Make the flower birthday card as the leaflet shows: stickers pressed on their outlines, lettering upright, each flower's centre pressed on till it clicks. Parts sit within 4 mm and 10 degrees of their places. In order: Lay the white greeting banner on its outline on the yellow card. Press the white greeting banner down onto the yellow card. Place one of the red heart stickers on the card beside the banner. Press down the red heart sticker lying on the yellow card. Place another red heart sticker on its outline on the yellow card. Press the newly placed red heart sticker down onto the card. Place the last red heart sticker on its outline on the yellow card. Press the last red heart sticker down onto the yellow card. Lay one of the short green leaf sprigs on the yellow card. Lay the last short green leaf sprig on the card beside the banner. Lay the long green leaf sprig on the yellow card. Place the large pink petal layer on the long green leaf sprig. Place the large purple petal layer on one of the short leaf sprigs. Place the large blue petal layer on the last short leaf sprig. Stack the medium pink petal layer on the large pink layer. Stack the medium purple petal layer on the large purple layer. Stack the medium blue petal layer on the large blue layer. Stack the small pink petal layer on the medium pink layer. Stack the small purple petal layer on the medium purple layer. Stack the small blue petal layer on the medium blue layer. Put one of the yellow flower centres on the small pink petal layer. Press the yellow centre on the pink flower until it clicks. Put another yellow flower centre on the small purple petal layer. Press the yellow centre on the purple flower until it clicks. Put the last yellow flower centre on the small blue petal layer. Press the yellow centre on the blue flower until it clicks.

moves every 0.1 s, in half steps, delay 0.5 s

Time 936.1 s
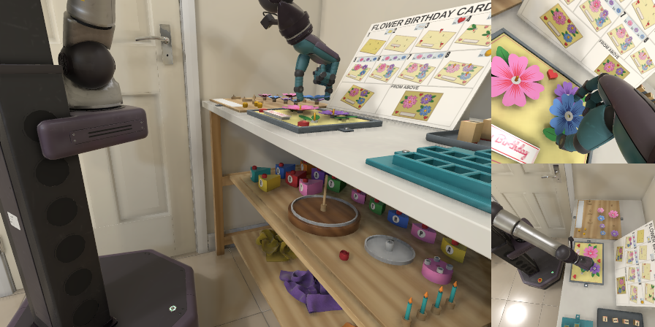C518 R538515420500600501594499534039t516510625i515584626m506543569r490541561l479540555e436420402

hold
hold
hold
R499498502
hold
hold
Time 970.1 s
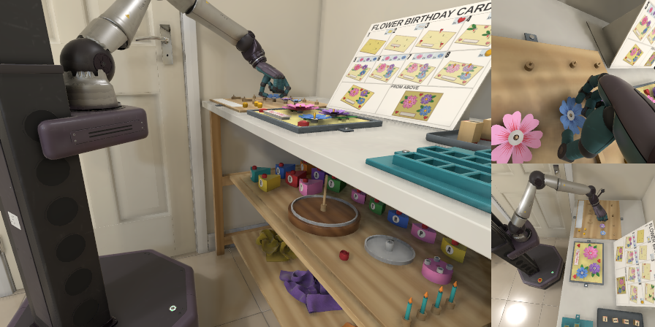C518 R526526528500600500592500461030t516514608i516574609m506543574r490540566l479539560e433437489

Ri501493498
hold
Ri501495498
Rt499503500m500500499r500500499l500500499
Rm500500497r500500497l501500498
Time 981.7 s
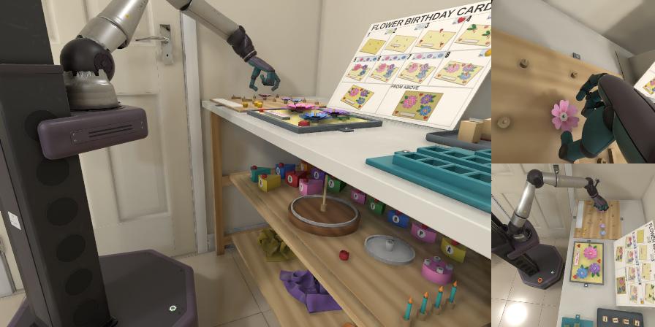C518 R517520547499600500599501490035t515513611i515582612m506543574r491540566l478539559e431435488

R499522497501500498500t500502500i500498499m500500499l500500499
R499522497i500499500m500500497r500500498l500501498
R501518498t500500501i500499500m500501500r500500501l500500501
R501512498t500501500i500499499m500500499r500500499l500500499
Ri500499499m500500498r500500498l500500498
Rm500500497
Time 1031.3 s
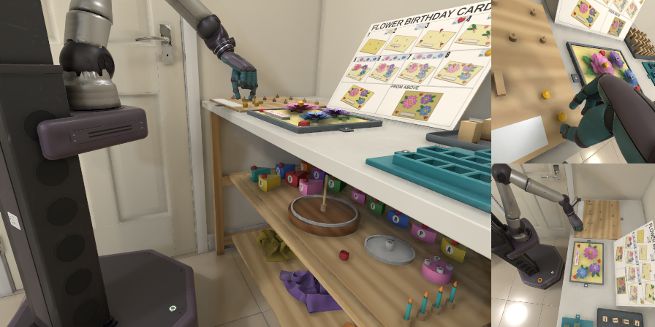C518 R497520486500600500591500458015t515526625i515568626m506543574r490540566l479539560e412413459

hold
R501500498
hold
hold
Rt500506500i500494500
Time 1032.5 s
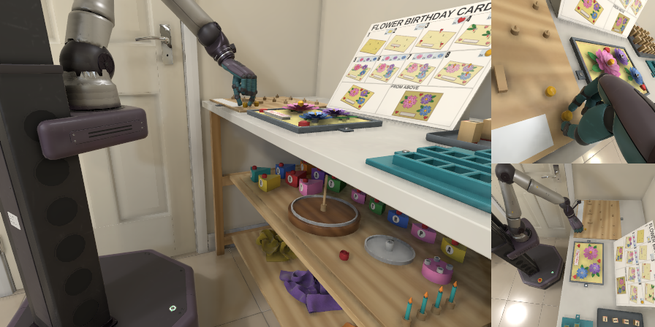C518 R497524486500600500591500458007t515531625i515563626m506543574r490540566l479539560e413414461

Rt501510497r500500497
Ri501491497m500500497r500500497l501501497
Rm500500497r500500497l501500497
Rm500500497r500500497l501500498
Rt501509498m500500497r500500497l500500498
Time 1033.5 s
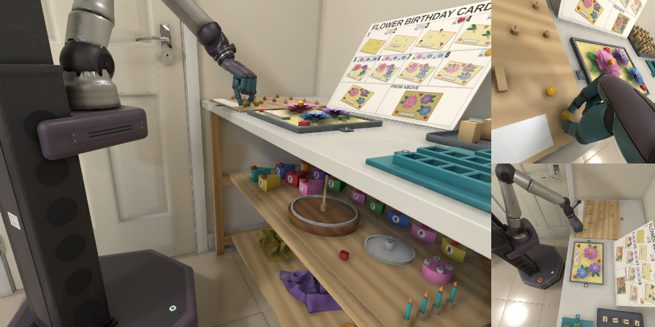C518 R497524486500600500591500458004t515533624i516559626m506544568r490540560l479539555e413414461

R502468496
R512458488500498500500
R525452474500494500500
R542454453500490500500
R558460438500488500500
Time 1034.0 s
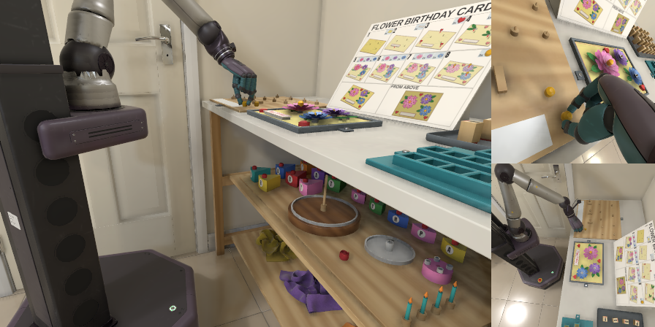C518 R497523486500600500591500458005t515532624i516560626m507544567r490541559l479541554e412414460

R572474425500484500500
R581486415500482500500
R586496409498482499500
R587498407499480497500
R586498409501480498500
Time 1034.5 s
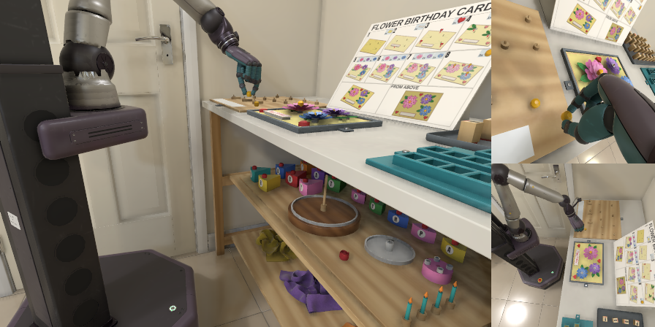C518 R503514479500600500593500463005t515532624i516560626m507544567r490542560l479541554e412412453

R587498407501480498500t501507498i500493498
R587498407501480498500t501508498m500500499r500500499l500500499
R587498407501480498500t501509498i501492498m500500498r500501498
R587498407501480498500i501491497m500500497l500501498
R586500409499482497500r500501498
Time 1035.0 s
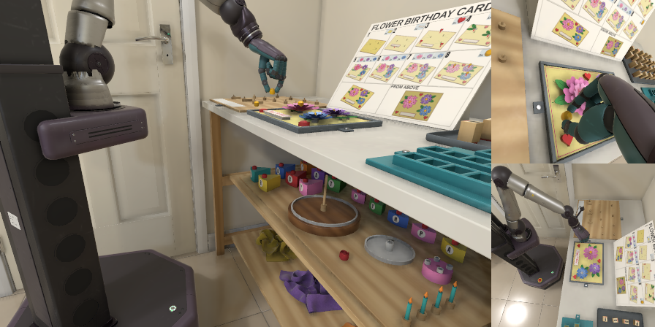C518 R521512461499600500597501476005t515533624i516560626m507544567r490542560l479541554e421412450

R580506413499482497500m500501498r500501498l500501498
R571514422501484498500t501509497m500501498
R559522436500486500500
R543526451500490500500t501508498i501493498
R525520472t501508498i501492498
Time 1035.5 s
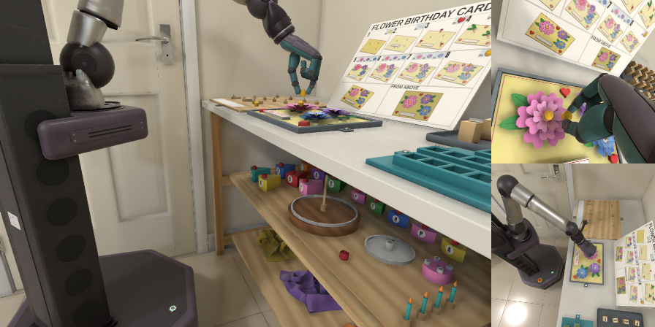C518 R540512442500600500600500490004t515533625i516560626m507544565r490542558l478542552e436416440

Rt501506498i501494498m500500501l501499501
R502502496t501505499i501495499m500499503r500499502l501499502
Rr500499503
Rt501505499m500499503l501499502
Rr500499502
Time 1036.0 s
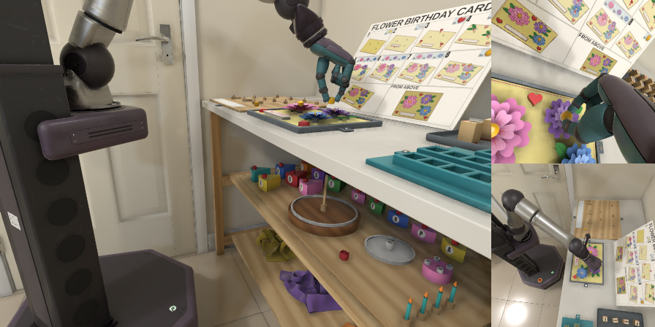C518 R552517429499600500600501500005t515533624i516560626m507545563r490543556l478542551e448421429

hold
hold
R497498501
hold
hold
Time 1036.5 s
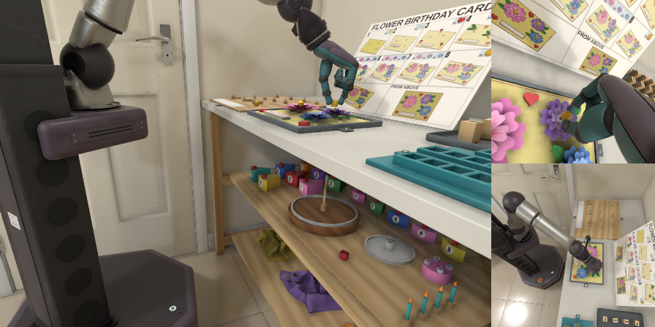C518 R553517428500600500600500500004t516533625i516560626m507544567r490542559l479540554e449421429

hold
R496502498
R497506497
R497508497
R499510497
R498508499
R500506500
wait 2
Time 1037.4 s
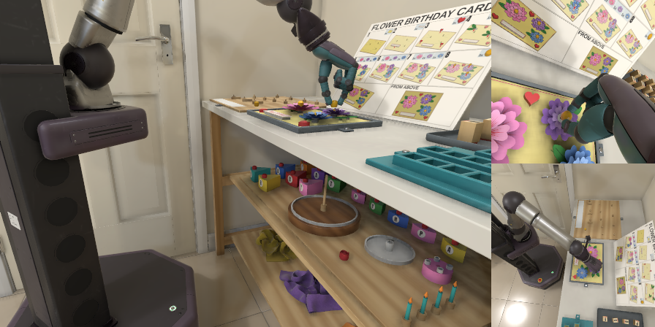C518 R553518428500600500600500500004t516533625i516560626m507544567r490541560l479540554e449422429

hold
hold
Rt500502499i500497499
Rt500501500i500500501
Rt500498500i500502500
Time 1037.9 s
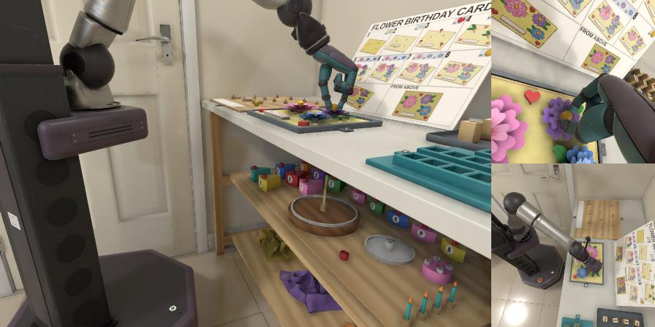C518 R553520428500600500600500500004t516533625i516560626m507544567r490541560l479540554e450422429

Rt500496500i500504499
Rt500490500i500510499m500500502r500500502l500500501
Rt499493500i499509500l500499502
Ri499505500m499501504l500498503
Rm499500505r500500502
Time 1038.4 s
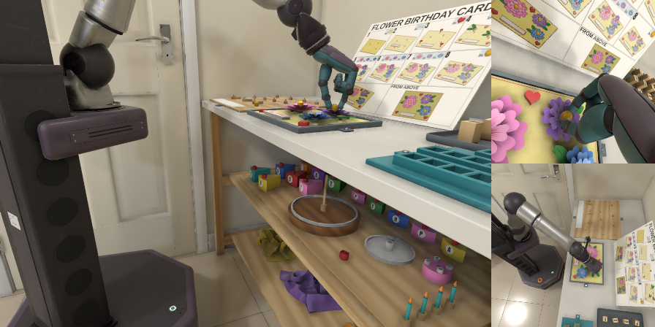C518 R553520428500600500600500500006t516532625i516562627m507544567r490541560l479540554e450422429

Ri500499500m500499504r500500502l500500502
Rt500501500m500500502r500500502
Rt500501500m500500502r500500502l501500502
R498496499l501500502
R498492499
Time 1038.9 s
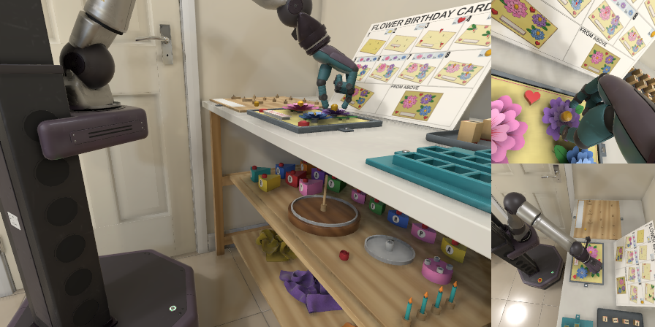C518 R553520428500600500600500500019t515524625i515571626m506544571r490541562l479538557e450422429

R498486499r500499501
R494480499
R487476501
R476480500
R464486502
R462494501
R471500502
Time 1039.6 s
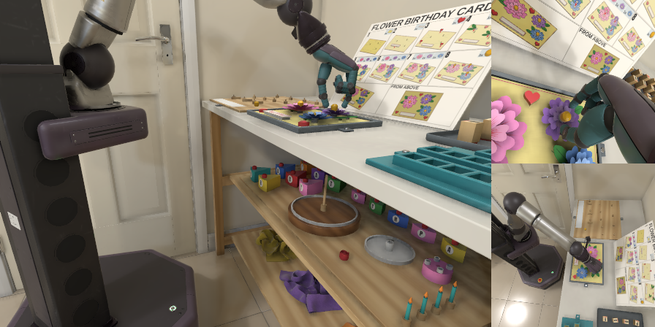C518 R553518428500600500600500500017t515524625i515570626m506543574r490540566l479539560e449422429

R482504501
R493508501
R496510500
R498512499
R498516499500498500500
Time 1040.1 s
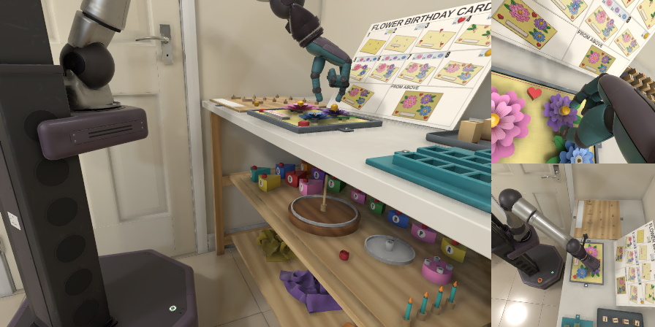C518 R547515428500600500600500500017t515524625i515570626m506543574r490540566l479539560e443418429

R498520499
R496524498
R496526498i499502500
R496526498
Ri499504501
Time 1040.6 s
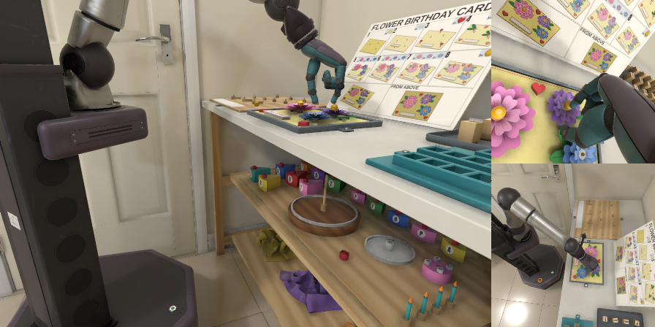C518 R546517428501600500600499500017t515524625i515569626m506543574r490540566l479539560e443418429

R495520498i499505501
R494510499
R494502499i499506502
R495492498i499506502
R496486498
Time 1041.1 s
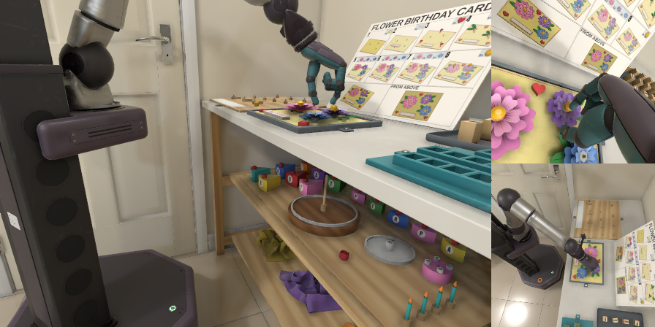C518 R547517429503600500600497501015t515524625i515566624m506543574r490540566l479539560e444419428

R499482497
R500482500i500500499
Ri500497499
R498494499
Ri500498500
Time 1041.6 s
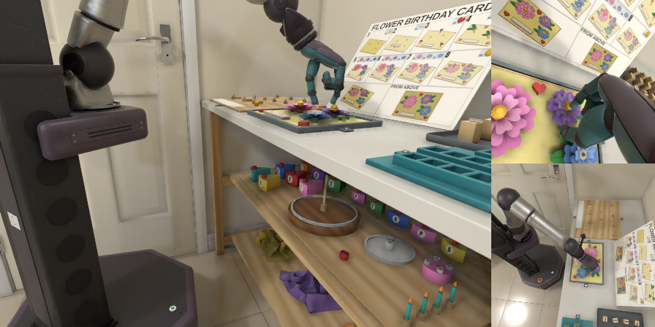C518 R546517428500600500600500501018t515524625i515572626m506543575r490540566l479539560e443418429

hold
hold
R488496517500496500500t500502500i500499500
R478494534500490500500t500506499i501494499m500500499r500500499l500501499
R463494560500482500500t500501500i500498500m500501500r499500500l500501500
R450496579500476500500r500500501
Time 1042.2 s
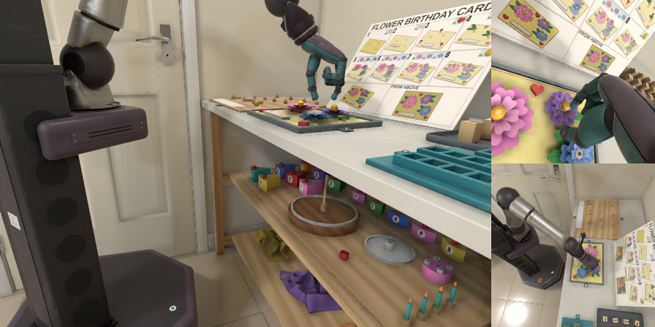C518 R546514428500600500600500501017t515524625i515570625m506543574r490540566l479539560e442418429

R439498598500470500500m500500501r500500501
R433498608500466500500
R430498615500464500500
R427498616500464500500
R426500618502464501500
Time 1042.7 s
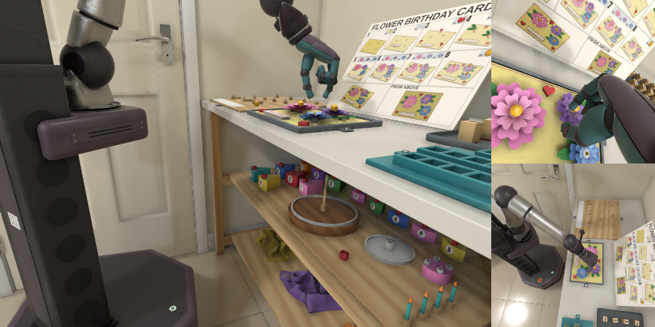C518 R541514437500600500600500509014t515527624i515567625m506544574r490540566l479539560e438416430

R426500618502464501500
R429500617502464501500e482494501
R430500615500464500500e488496503
R433508608500466500500
R439514600500470500500
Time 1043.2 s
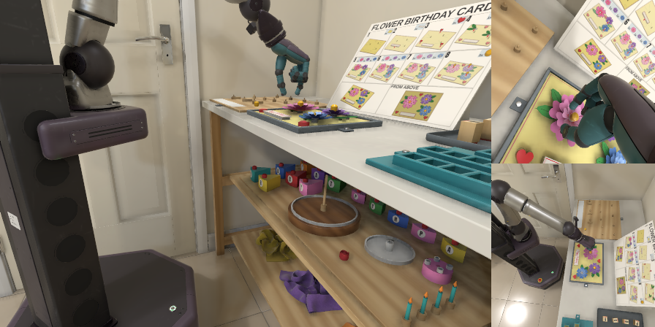C518 R526514461500600500594500535015t515526625i515568626m506543575r490540566l479540560e430413431

R449524580502474501500
R462528562502480501500
R478522536
hold
hold
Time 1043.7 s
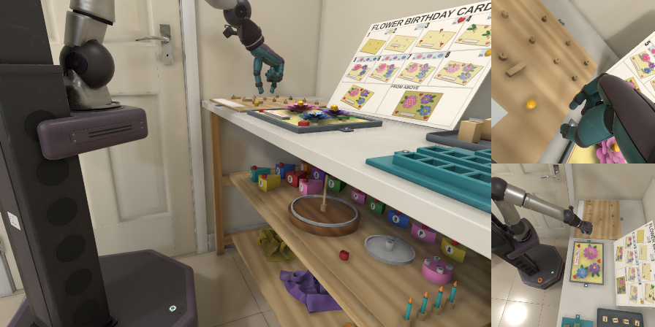C518 R512515486501600499582500558015t515526625i515568626m506543575r490540566l479540560e428412433

hold
hold
hold
hold
hold
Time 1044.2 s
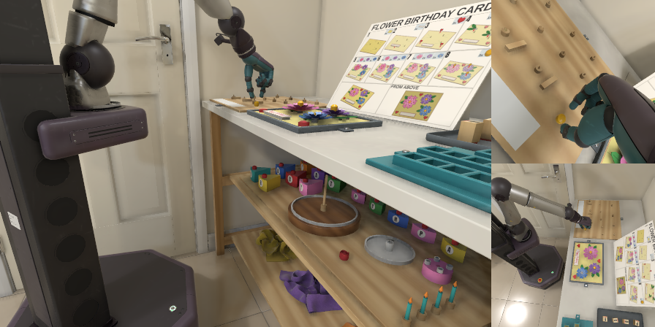C518 R507519494500600500576500564015t515526625i515568626m506543575r490540566l479540560e430413434

hold
R499500497
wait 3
R498504499
R497512501
R497520501
R498524499
R499522497
R501516498
R500510500
R498504499
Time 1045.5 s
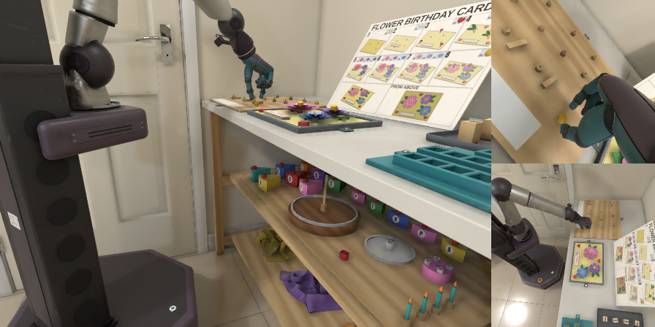C518 R507521494500600500576500564015t515526625i515568626m506543575r490540566l479540560e432413435

hold
hold
hold
Rt500506500i500495500
hold
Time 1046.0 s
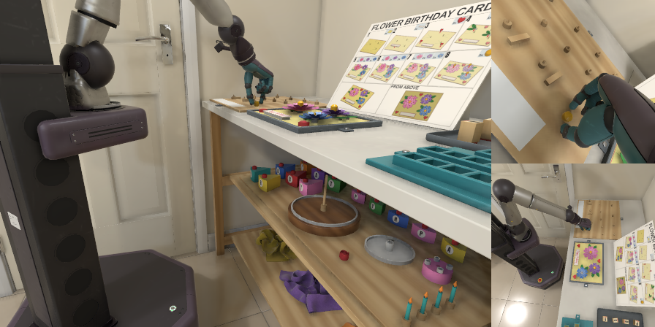C518 R507524494500600500576500564015t515526625i515568626m506543575r490540566l479540560e434414435

Rt500506500i500494500
Rt500505500i501494500
Rt500505500i501494500
Rt500502499i500497499
Rt501506498i501494498m500500498r500500498l500500499
Rt501509497i501491497m500500497r500500497l500500497
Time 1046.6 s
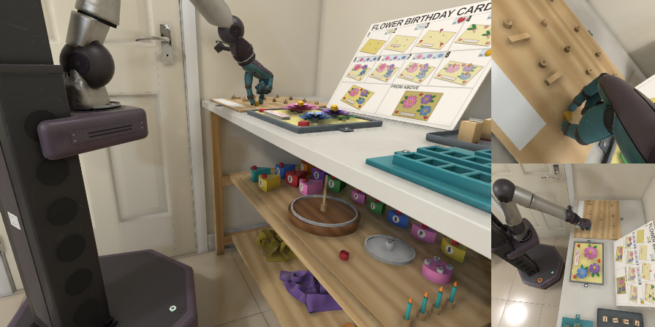C518 R507524494500600500576500564007t515531625i515563626m506543575r490540566l479540560e434414435

Rm500500497r500500497
Rt501510497i501491497m500500497r500500497l501500497
Rm500500497r500500497
Rm500500497r500500497l501501498
Rm500500497r500500497l500500498
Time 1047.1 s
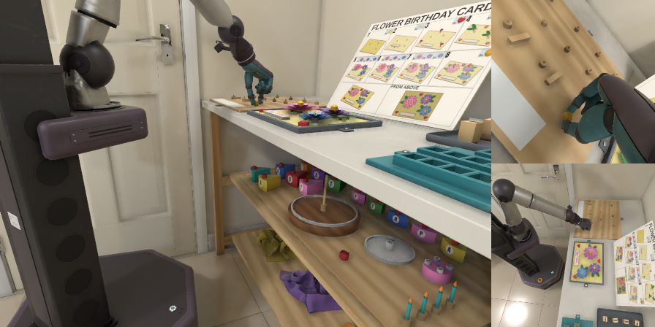C518 R507524494500600500576500564004t515533625i516560626m506544573r490540565l479540558e434414435

hold
Rm500500497r500501497l500500498
R500494500
R500488500m500500497l500501498
R499478497
R500468496m500501497r499501499
R504458480500502500500
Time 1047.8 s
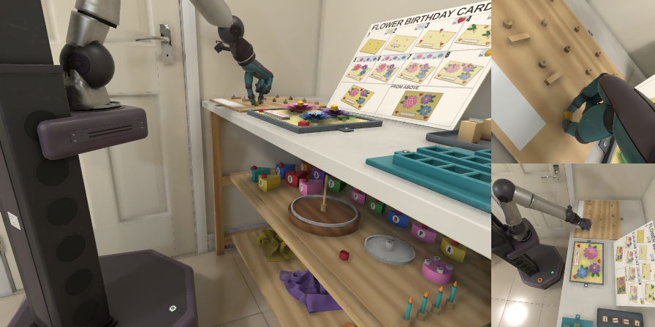C518 R507524494500600500576500564004t515533624i516560626m506544568r490540559l479540554e434414435

R512452464500506500500r500501499l500501499
R522454435500510500500
R531460415500512500500
R540474395500516500500r500501499
R543486381500518500500
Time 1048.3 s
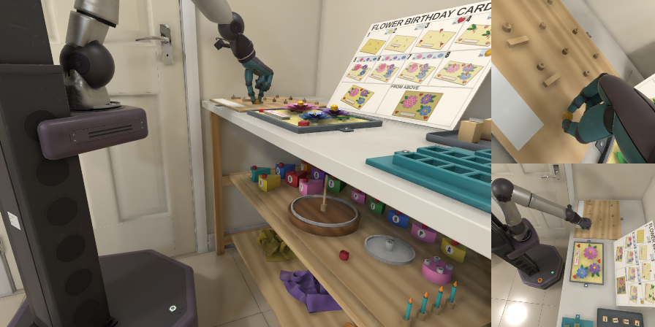C518 R507520494500600500577500564004t515533624i516560626m507545563r490541557l478541552e431413434

R547496374500520500500
R547498372500520500500
R547500372500520500500
R546500371500518500500
R546500371500520500500
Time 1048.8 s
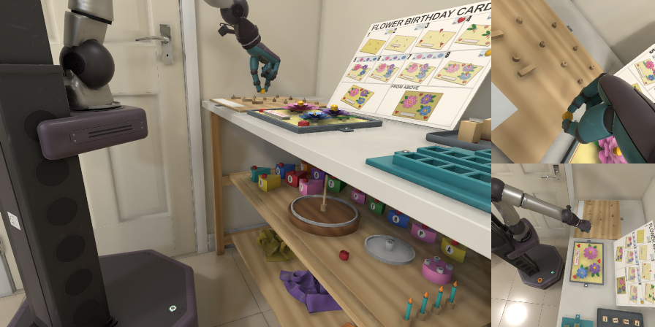C518 R513512478500600500582500558004t515533624i516560626m507545563r490542556l478542551e425411428

R546500371500520500500
R547500372498520499500
R547500374498520499500
R543508381498518499500
R539516392500516500500
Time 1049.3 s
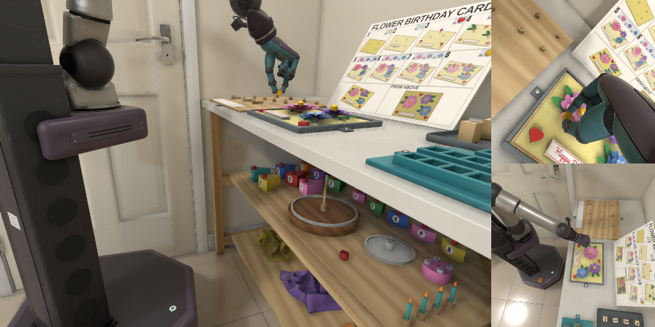C518 R523512450500600501589499545004t515533624i516560626m507545563r490543556l478542551e428413421

R531524411500514500500
R523528434500510500500
R512520462
R506510481
R501502494498502499500
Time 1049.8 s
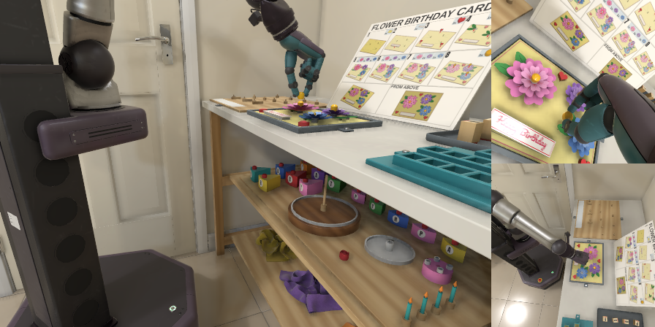C518 R533513424500600500595500532004t515533624i516560626m507545563r490543556l478542551e434416414

hold
hold
hold
R499498502
hold
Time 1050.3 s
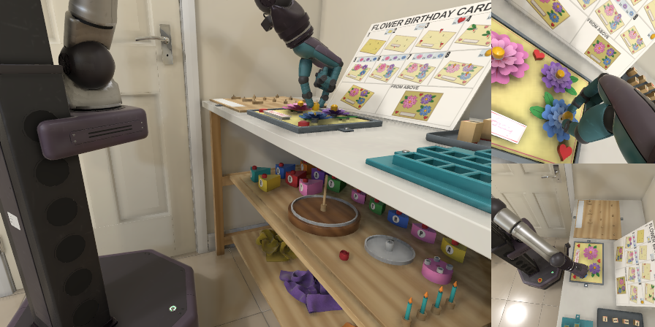C518 R537517412500600500596500527004t515533624i516560626m507545563r490543556l478542551e437418410

R499502502
R497506501
R497510501
R497510501
R497508501
R499506502
hold
